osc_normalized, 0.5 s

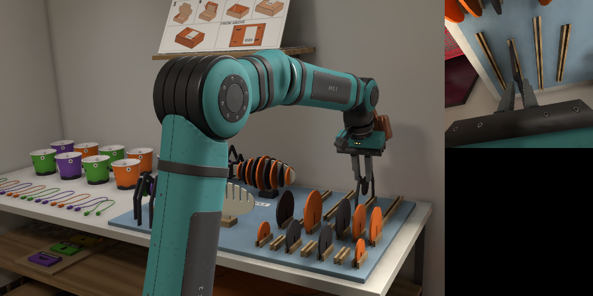R 814 -60 114, 26 0 -97, -3 100 0, 18. Camera -346 -433 475, 80 56 -22, 56 -83 -6

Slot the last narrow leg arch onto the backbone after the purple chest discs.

[0.001, -0.003, -0.057, 0.000, 0.000, 0.000, 0.68]
